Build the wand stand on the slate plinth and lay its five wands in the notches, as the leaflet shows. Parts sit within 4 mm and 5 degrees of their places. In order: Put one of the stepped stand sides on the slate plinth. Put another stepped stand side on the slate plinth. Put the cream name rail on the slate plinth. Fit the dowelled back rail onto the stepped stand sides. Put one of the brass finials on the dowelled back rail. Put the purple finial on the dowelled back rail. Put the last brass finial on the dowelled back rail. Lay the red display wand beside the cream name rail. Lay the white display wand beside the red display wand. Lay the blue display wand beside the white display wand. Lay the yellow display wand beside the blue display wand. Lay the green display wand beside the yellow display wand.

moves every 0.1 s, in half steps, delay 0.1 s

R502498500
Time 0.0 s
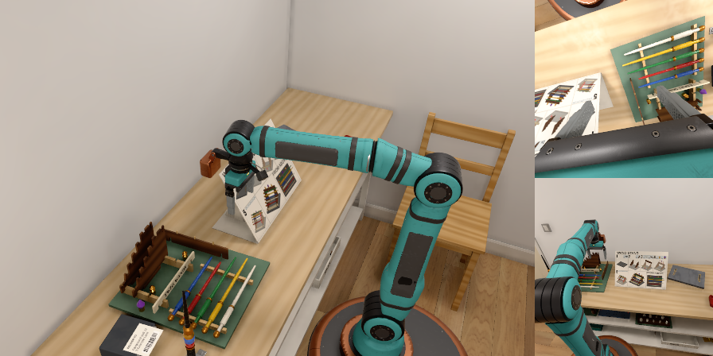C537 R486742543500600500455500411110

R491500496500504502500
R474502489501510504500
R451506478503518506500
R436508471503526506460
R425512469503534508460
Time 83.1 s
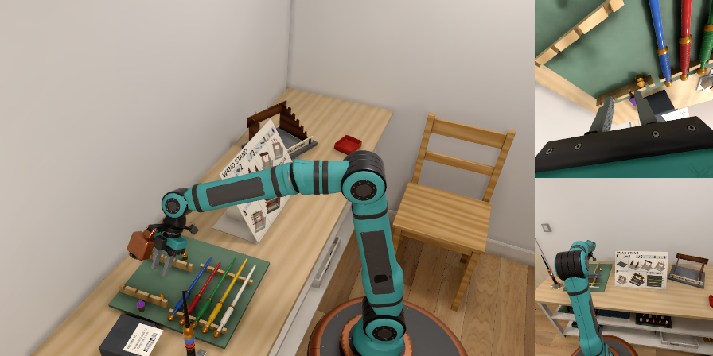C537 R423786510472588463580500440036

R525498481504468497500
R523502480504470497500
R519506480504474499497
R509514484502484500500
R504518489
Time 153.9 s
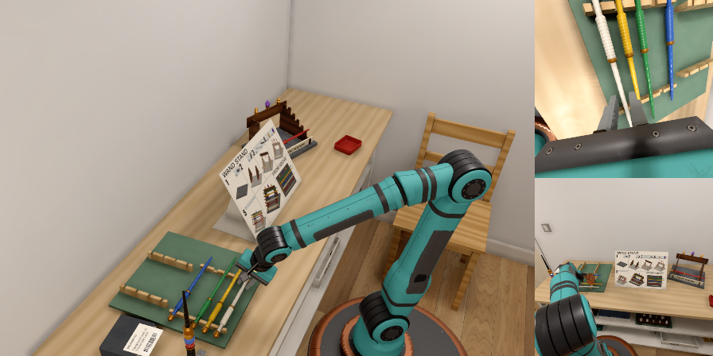C537 R488791500462591516416459535019

R488520478
R491518496
hold
hold
hold
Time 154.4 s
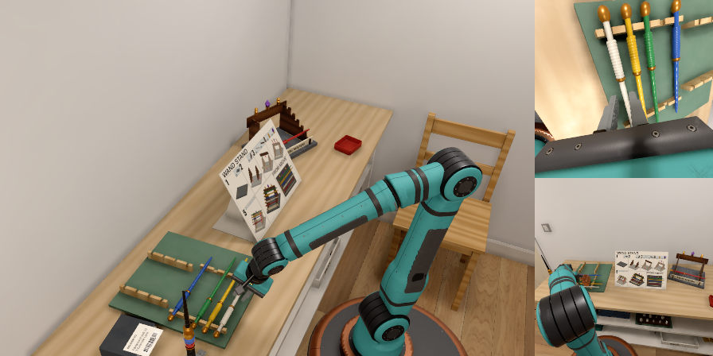C537 R485794494462591516416459534019

hold
hold
R502498502
R503498504
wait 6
R496510501
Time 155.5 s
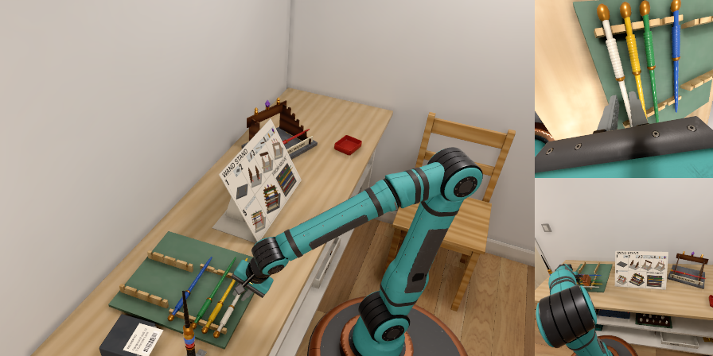C537 R485794494462591516416459534019

R492524503498498498500
R487536504
R485540507
R487534506
R491524506
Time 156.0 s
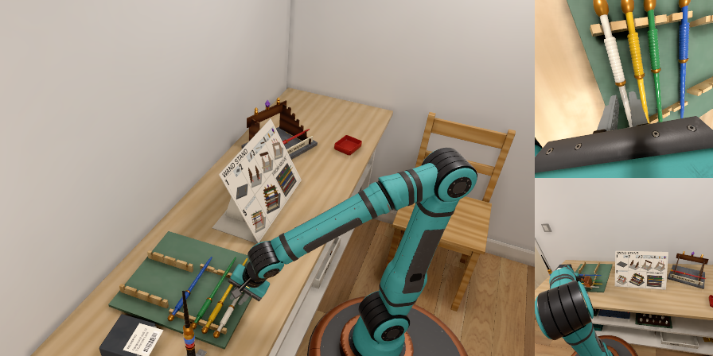C537 R483801495463592514415460534019

R496512503
hold
hold
hold
R502498500500500502481
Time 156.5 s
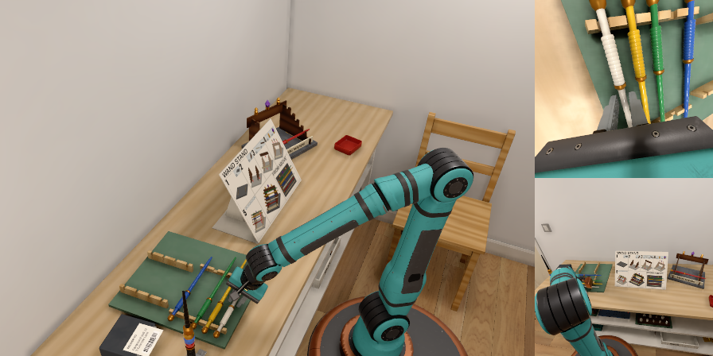C537 R482804496463592515415460534019

hold
hold
hold
R502494500
R502482500
R502464500
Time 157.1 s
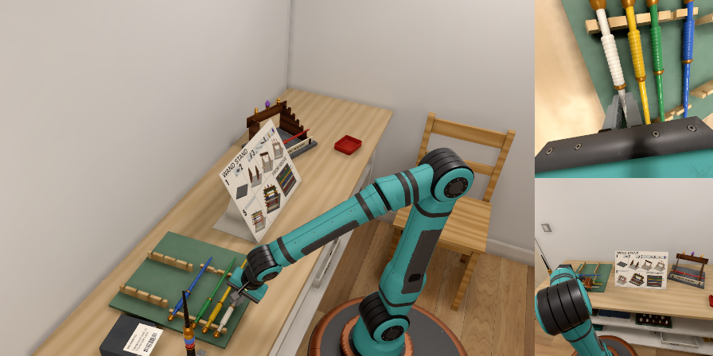C537 R482803496462591515415459534009

R502448500
R502442500
R502448500
R500460502
R500476502
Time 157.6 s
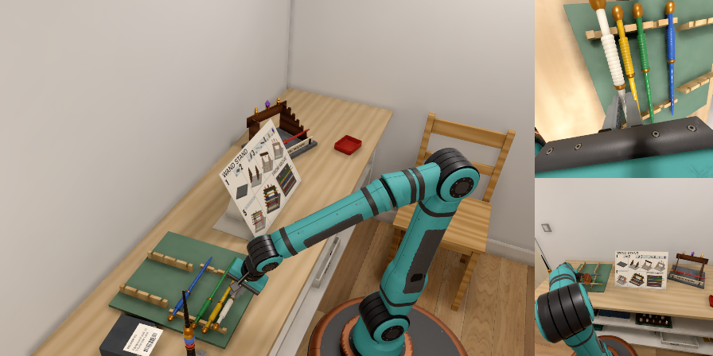C537 R482793496462591515415459534009

hold
hold
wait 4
R504480501
R505462507500502500500
R516444530
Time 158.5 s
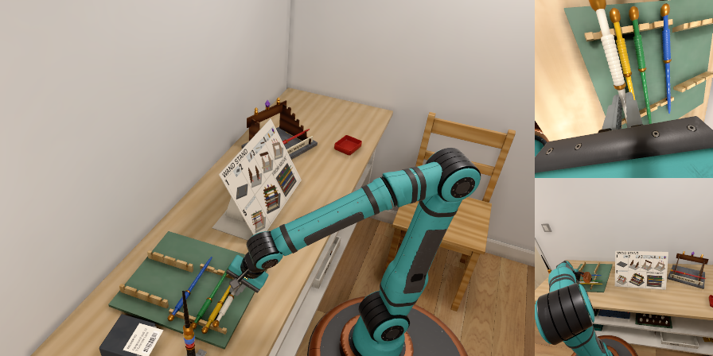C537 R482791496462591515415459534009

R524440555
R533436581500502500500
R536436597500504500500
R536434607502506502500
R534436612502506502500
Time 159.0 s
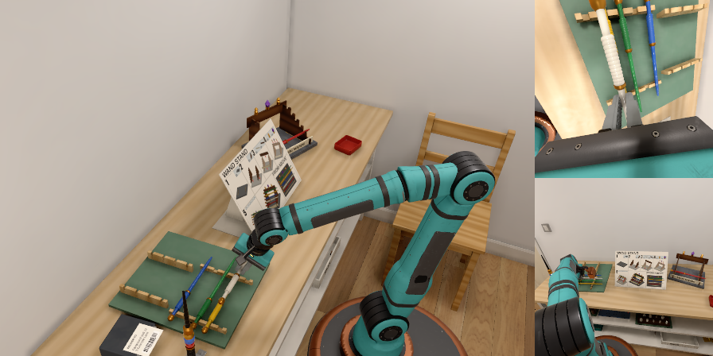C537 R487778509463592515416460536009

R531438614502506500500
R527440617502506500500
R523440618502506500500
R521442618502508500500
R517444619502508500500
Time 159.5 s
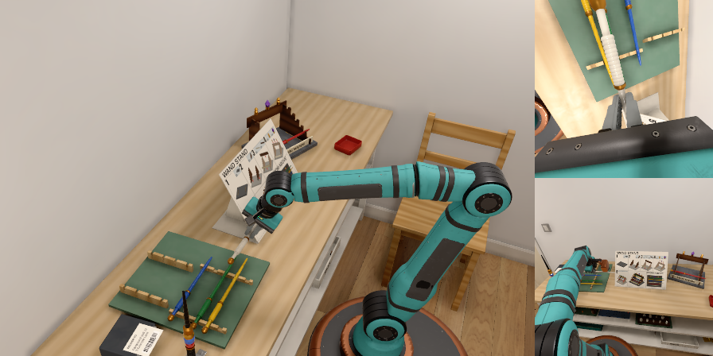C537 R493764534463591516417459539009

R516446621502508500500
R512446622502506502500
R510448624502508502500
R508450625
R506450625502508500500
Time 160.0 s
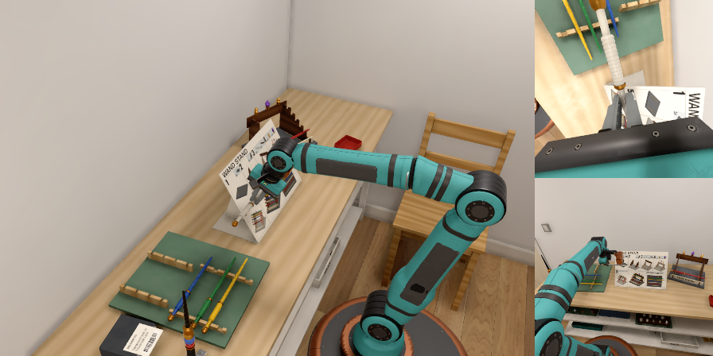C537 R496752561463591518419459543009

R504452625502508500500
R500454626502508502500
R499456628502508502500
R497458629502508502500
R497462629502508502500
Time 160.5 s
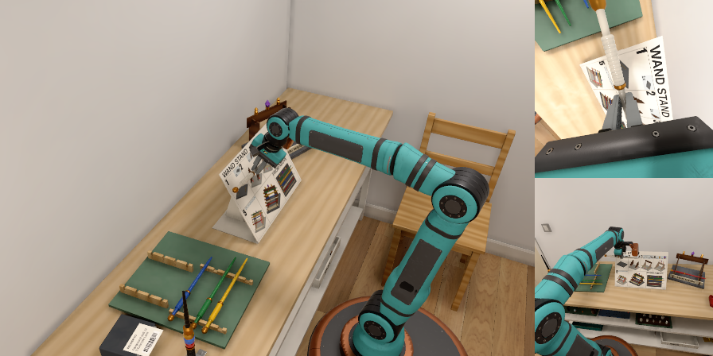C537 R497742589464591521422458547009

R495464629504508501500
R495466629505508503500
R495468629503508504500
R495474631503508504500
R495478631503510504500
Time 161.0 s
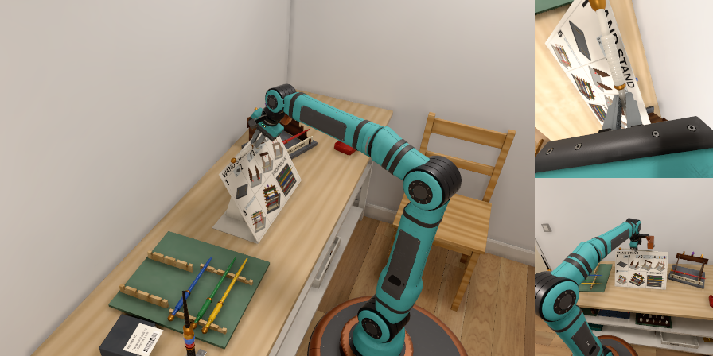C537 R495734618464590524425456550009

R495482631504508501500
R497486629505508503500
R499494630505508503500
R503500630503508504500
R509508628502508502500
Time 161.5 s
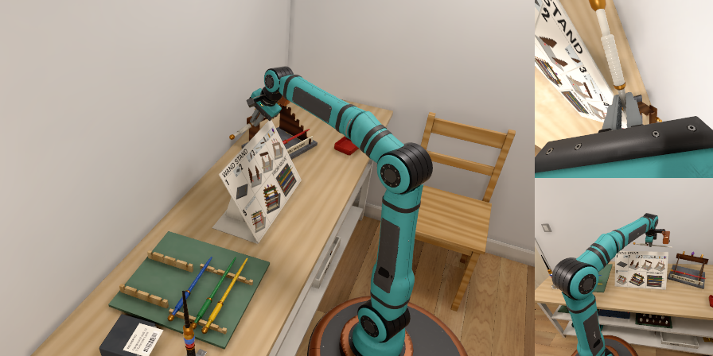C537 R494731649463589528430454554009

R513514628502506502500
R520524624503508504500
R528532621503508504500
R537544613
R544550608504506501500
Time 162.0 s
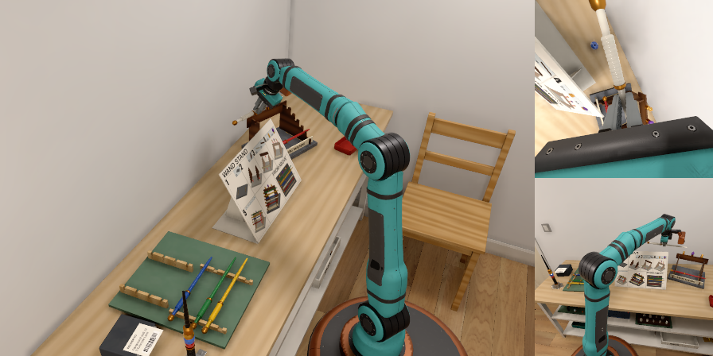C537 R497735678463588531434452558009

R552560598504506501500
R559566591502508502500
R568572581502506500500
R572576574502506500500
R577578565502506500500
